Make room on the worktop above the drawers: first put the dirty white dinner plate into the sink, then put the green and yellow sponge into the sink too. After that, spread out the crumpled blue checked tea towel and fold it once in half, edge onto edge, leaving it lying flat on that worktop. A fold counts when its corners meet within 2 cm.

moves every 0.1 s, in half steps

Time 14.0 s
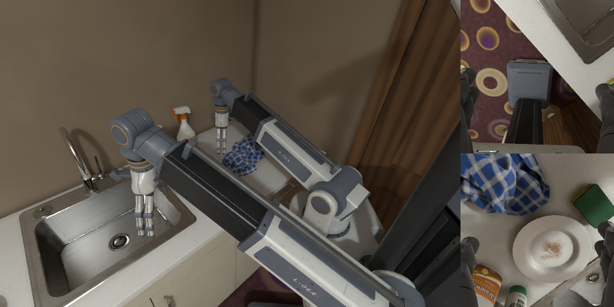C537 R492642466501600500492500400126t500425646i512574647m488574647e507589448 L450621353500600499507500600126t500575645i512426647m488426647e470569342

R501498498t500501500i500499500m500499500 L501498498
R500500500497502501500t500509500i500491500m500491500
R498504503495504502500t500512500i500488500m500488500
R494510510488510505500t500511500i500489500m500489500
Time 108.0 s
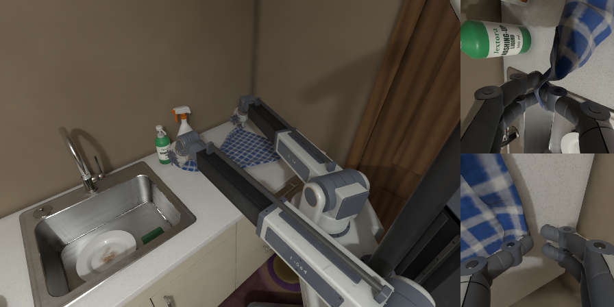C537 R511678567483584552439449561007t500487643i512512646m488512646e529626510 L438659454458574553549567445000t500507644i512498646m488498646e479614402

Rt500493501i500508500m500507500
Rt500499500i500501500m500502500
R500494496t500497500i500503500m500504500
R501486494t500497500
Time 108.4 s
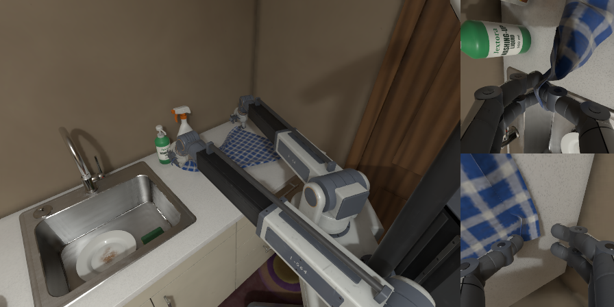C537 R511678566483584552439449561030t500476646i512523647m488523646e529626510 L438659454458574553549567445000t500507644i512498646m488498646e479614402

R504476489
R508458482
R514444476t500499500i500501500m500501500
R529440464497498498500t500499500i500501500
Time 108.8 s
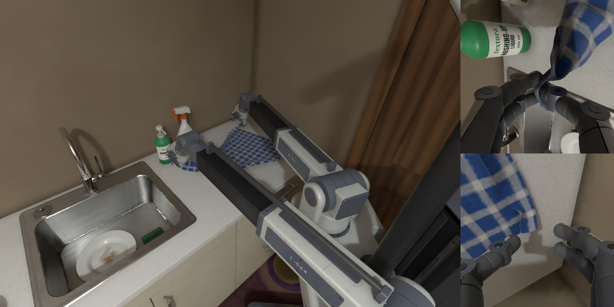C537 R512671563483584552439449561036t500473646i512526647m488526646e530620507 L438659454458574553549567445000t500507644i512498646m488498646e479614402

R549448454493496496500
R569470447488494493500
R583492445482494492500
R590504445480492491500
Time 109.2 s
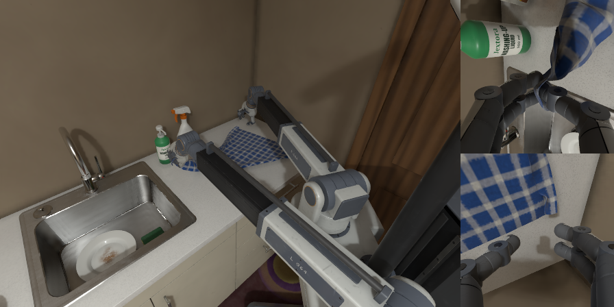C537 R524665553484588544435457563037t500472646i512527647m488527646e540612501 L438659454458574553549567445000t500507644i512498646m488498646e479614402

R593506444481492489500
R591506443481492489500
R591506443480492491500
R591506443480492491500
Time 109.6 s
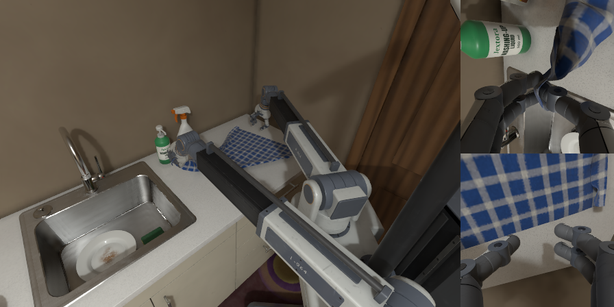C537 R543666541487594531429470564037t500472646i512527647m488527646e554611497 L438659454458574553549567445000t500507644i512498646m488498646e479614402

R593506444481492489500
R590506445481492489500
R590508445481492489500
R590508445481492489500
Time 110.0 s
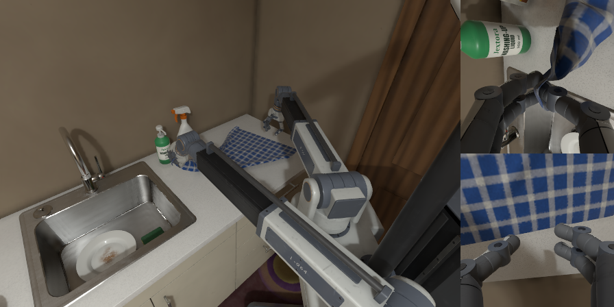C537 R561669529492598518424483563037t500472646i512527647m488527646e567611493 L438659454458574553549567445000t500507644i512498646m488498646e479614402

R590508445481494489500
R586506447481494489500
R577506451483494490500
R560504462486494492500
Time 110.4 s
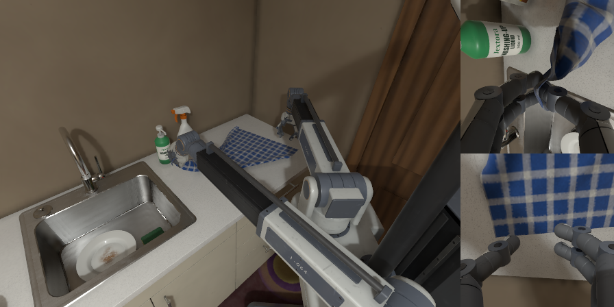C537 R576670519498600506421494561037t500472646i512527647m488527646e578612490 L438659454458574553549567445000t500507644i512498646m488498646e479614402

R540502474491496495500
R518498487
R506498494498500499500
hold
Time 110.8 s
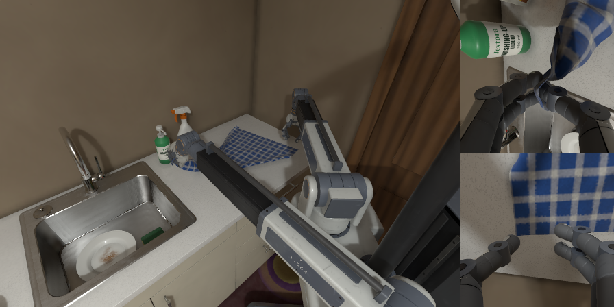C537 R583671515500600500419500559037t500472646i512527647m488527646e582612489 L438659454458574553549567445000t500507644i512498646m488498646e479614402

hold
hold
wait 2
R500498500
hold
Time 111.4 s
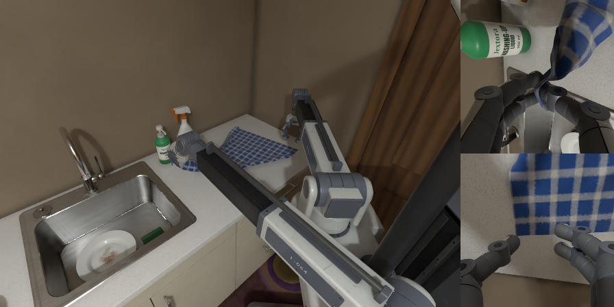C537 R583671515500600500419500559037t500472646i512527647m488527646e581612489 L438659454458574553549567445000t500507644i512498646m488498646e479614402

hold
R499496497
hold
R499500497
R501508498
R500520500
R498534499
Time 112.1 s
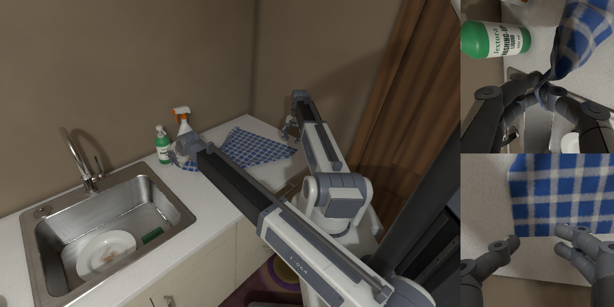C537 R583673515500600500419500559037t500472646i512527647m488527646e581614490 L438659454458574553549567445000t500507644i512498646m488498646e479614402

R497544498
R497548498
R498544499500502500500
R500532500
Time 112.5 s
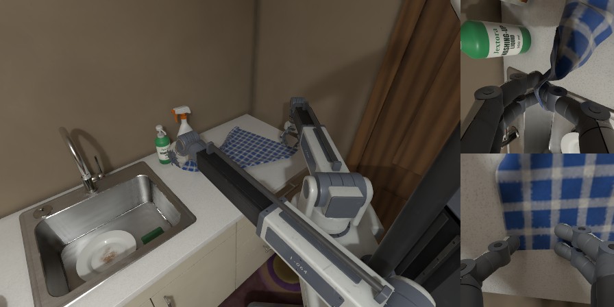C537 R582682515500600500420500559037t500472646i512527647m488527646e581622490 L438659454458574553549567445000t500507644i512498646m488498646e479614402

R500518500
R501510498
hold
R501504498
